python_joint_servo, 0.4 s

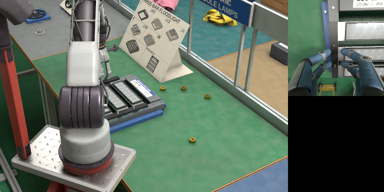R joints -24 50 91 0 39 149, 804 258 90, 0 0 -100, -58 -82 0, 24, tips 19 -20 146, 18 20 146, -18 20 146, -18 -20 146. Torso joints 488. Base. Camera -666 -590 1128, 76 33 -56, 40 -92 0
arm.servo_j([-0.427, 0.878, 1.584, 0.008, 0.679, 2.608])
arm.gripper.move(0.024)
arm.move_thumb(0.019, -0.020, 0.146)
arm.move_index(0.018, 0.020, 0.146)
arm.move_middle(-0.018, 0.020, 0.146)
arm.move_ring(-0.018, -0.020, 0.146)
torso.move(0.488)
base.move(0.000, 0.000, 0.000)

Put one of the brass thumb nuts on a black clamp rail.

arm.servo_j([-0.282, 0.858, 1.583, 0.005, 0.707, 2.083])
arm.gripper.move(0.034)
arm.move_thumb(0.019, -0.025, 0.146)
arm.move_index(0.018, 0.025, 0.146)
arm.move_middle(-0.018, 0.025, 0.146)
arm.move_ring(-0.018, -0.025, 0.146)
